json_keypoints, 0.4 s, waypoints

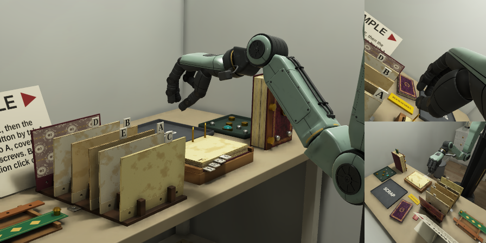R 538 288 214, 38 33 -86, 66 56 51, 9, tips 20 42 148, 31 70 150, 8 71 150, -14 48 79. Base. Camera -849 543 535, 95 -18 -26, -18 -98 1
{"arm": {"points": [492.2, 248.2, 317.4, 528.5, 279.5, 206.4, 548.0, 295.9, 221.3], "thumb": [19.7, 41.7, 148.3], "index": [31.0, 70.0, 149.6], "middle": [8.3, 70.7, 150.0], "ring": [-13.6, 48.3, 79.4]}, "base": [0.0, 0.0, 0.000]}

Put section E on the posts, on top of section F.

{"arm": {"points": [442.1, 417.5, 316.9, 443.8, 418.8, 196.0, 466.3, 437.9, 200.2], "thumb": [19.4, 42.2, 147.9], "index": [31.0, 69.5, 149.6], "middle": [8.6, 70.7, 149.9], "ring": [-13.6, 48.3, 79.3]}}
